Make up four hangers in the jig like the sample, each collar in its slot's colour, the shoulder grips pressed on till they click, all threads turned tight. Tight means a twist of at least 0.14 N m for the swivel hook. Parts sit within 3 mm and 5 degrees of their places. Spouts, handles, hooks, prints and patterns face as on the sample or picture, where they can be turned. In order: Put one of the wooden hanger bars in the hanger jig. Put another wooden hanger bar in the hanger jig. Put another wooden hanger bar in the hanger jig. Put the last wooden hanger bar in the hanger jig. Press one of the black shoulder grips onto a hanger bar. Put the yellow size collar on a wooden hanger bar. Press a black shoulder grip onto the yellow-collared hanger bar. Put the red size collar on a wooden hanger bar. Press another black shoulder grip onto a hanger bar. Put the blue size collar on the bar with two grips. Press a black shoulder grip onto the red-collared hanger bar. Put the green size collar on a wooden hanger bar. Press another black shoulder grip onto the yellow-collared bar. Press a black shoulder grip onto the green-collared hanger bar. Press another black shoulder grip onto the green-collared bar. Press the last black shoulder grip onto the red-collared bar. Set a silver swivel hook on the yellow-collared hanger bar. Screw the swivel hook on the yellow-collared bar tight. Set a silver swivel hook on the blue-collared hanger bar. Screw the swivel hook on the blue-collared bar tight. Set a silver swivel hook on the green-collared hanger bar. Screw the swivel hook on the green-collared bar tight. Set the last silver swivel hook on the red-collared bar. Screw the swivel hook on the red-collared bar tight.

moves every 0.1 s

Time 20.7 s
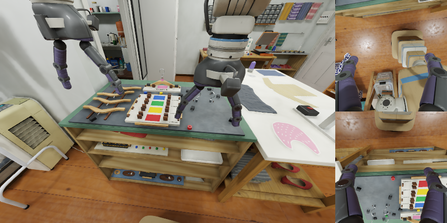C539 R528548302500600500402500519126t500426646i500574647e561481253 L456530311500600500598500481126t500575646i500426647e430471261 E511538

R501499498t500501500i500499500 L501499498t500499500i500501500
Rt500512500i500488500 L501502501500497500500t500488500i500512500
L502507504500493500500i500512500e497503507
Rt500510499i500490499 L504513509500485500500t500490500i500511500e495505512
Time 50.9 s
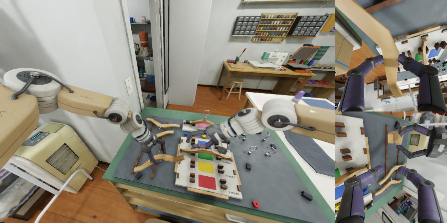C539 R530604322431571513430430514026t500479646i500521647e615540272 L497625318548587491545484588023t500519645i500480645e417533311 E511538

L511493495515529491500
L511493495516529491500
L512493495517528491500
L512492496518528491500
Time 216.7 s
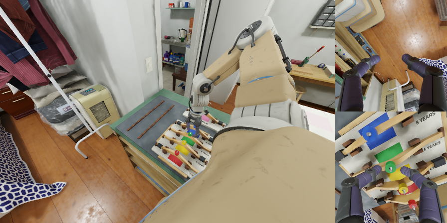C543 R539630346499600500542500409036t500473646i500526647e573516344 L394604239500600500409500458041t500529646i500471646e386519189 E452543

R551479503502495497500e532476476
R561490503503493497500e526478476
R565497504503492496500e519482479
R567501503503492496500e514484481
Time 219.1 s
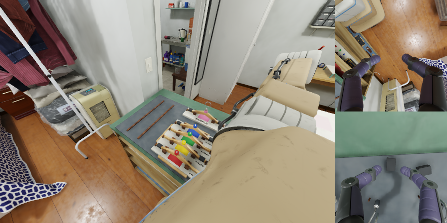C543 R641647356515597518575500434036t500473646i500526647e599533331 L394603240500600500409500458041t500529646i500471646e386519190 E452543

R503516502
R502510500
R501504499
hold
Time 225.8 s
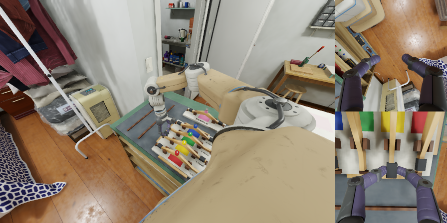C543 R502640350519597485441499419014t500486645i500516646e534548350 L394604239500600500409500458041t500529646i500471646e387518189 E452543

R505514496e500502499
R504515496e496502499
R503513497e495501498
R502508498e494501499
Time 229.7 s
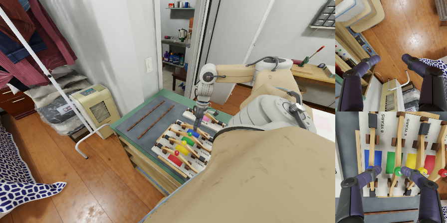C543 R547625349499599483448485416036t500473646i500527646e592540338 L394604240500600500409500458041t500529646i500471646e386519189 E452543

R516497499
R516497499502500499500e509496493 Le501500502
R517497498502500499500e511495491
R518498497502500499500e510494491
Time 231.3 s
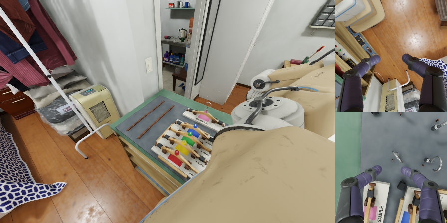C543 R617628347520598496452506412036t500473646i500527646e612523311 L394604240500600500409500458041t500529646i500471646e386518190 E452543

R560513496496498491500
R559518496495499490500
R554524496492499490500
R545526497491499491500
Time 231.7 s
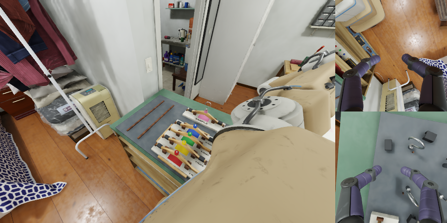C543 R642636346532594488454505411036t500473646i500527646e608528319 L394604240500600500409500458041t500529646i500471646e386518190 E452543

R528523498492499492500
R513516499495499494500
R503508499
hold
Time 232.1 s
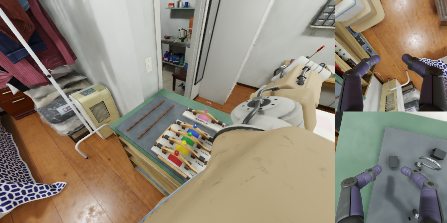C543 R650643345540590481456501410036t500473646i500527646e603537327 L394604239500600500409500458041t500529646i500471646e386518189 E452543

hold
hold
hold
hold
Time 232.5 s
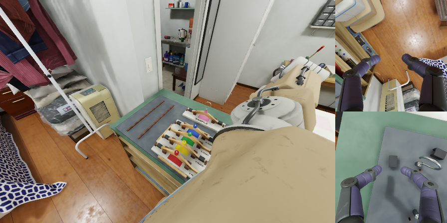C543 R650643345540590481456501410036t500473646i500527646e602538328 L394604240500600500409500458041t500529646i500471646e386518190 E452543

R499499499
hold
hold
R501504496499500500500
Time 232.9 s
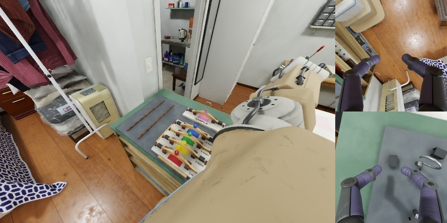C543 R650643345540590481456501410036t500473646i500527646e602538328 L394604240500600500409500458041t500529646i500471646e386518189 E452543

R504510493
R507517492
R509520492
R507517493
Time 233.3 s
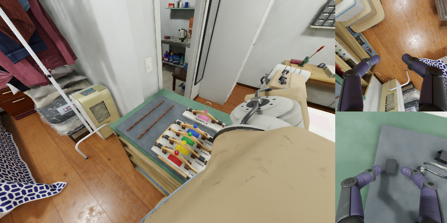C543 R653651343540590480456500410036t500473646i500527646e599543332 L394604240500600500409500458041t500529646i500471646e386518189 E452543

R505509495
R502503497
R501500498
hold
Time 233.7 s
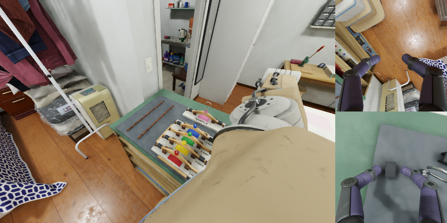C543 R654653342540590480456500410036t500473646i500527646e596546333 L394604240500600500409500458041t500529646i500471646e386518189 E452543

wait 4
R500498498
hold
hold
R500498499
hold
Rt500512500i500489500
R500499498
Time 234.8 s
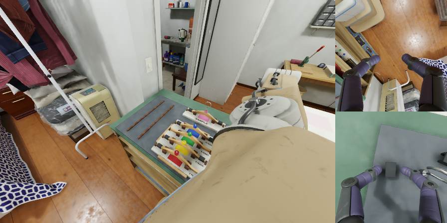C543 R654653342540590480456500410031t500476646i500524646e597546333 L394604240500600500409500458041t500529646i500471646e386518189 E452543

Rt500510500i500488500
R501499498t500508497i500488496
Rt500519491i500472486
Rt500529483i500459473
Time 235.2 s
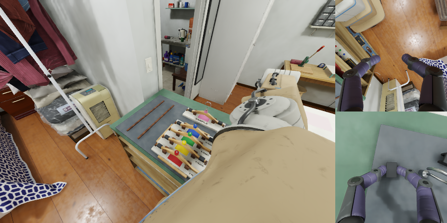C543 R654653342540590480456500410015t500485646i500516646e596546333 L394604240500600500409500458041t500529646i500471646e386518189 E452543

Rt500527484i500461475
Rt500528484i500460475
Rt500529484i500459474
Rt500529483i500457472
hold
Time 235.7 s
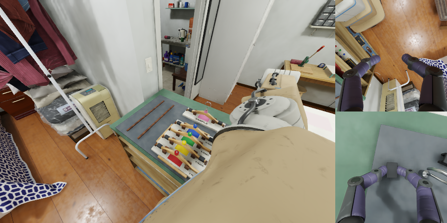C543 R654653342540590480456500410014t500486645i500516646e596546333 L394604240500600500409500458041t500529646i500471646e386518189 E452543

R499495500501500501500
R499489501502500502500
R495484511509500507500
R487481528521501516500
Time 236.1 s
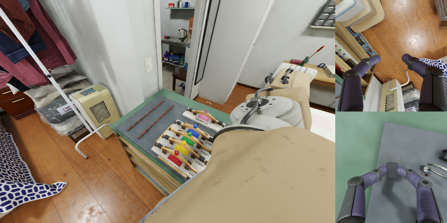C543 R652649346533594489456505411014t500486645i500516646e600541330 L394604239500600499409500458041t500529646i500471646e386518189 E452543

R475481537528502524500e526472469
R462481537529502529500
R450483530524501529500
R441484523518500529500
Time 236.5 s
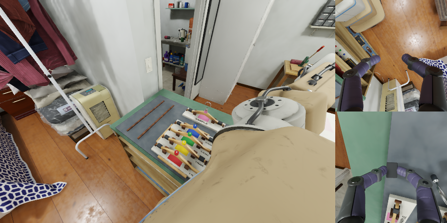C543 R635643361496597523448518416014t500486645i500516646e610532317 L393604240500600500409500458041t500529646i500471646e385519190 E452543

R437487516511499527500
R434488510505498523500
R433490503498497518500
R432490498493497514500
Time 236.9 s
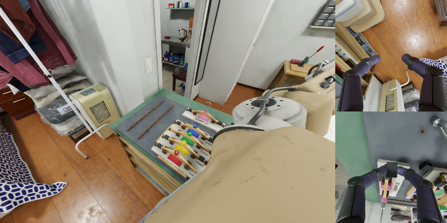C543 R607639365468591526447506415014t500486645i500516646e612530313 L393604240500600500409500458041t500529646i500471646e386519190 E452543

R432492493489496509500
R433493488486496504500
R434495483483497497500e488493517
R434495477480498490500
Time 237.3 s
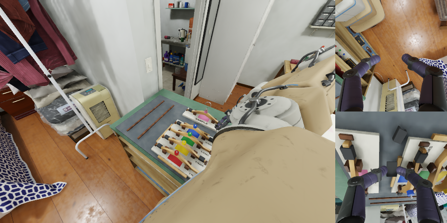C543 R580637360466594506450488414014t500486645i500516646e608525318 L394604240500600499409500458041t500529646i500471646e386518190 E452543

R438497468479498481500
R443499459479499472500
R459500462485500472500
R478499474492500479500
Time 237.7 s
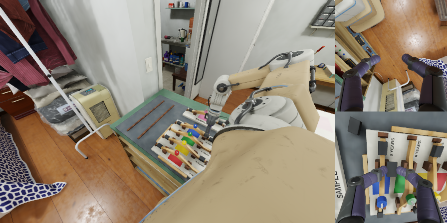C543 R561637345500598482445485418014t500486645i500516646e599533332 L394604240500600499409500458041t500529646i500471646e386518189 E452543

R491500482496500485500
R496500484497500488500
R495501484497501489500
R493501485497501490500e479518515
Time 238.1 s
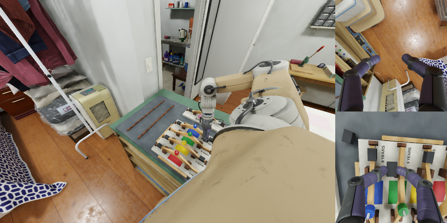C543 R559637339516596478443491419014t500486645i500516646e591542338 L394603240500600500409500458041t500529646i500471646e386518190 E452543

R492502484497500490500e475514516
R494500485498500489500e470506518
R498500483498500487500e464498520
R501500484498500487500e465497517
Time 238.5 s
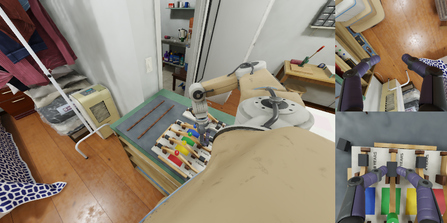C543 R558638332531592475442498419014t500486645i500516646e580545345 L394604239500600500409500458041t500529646i500471646e386518189 E452543

R502499489e476498511
R501499495
hold
hold
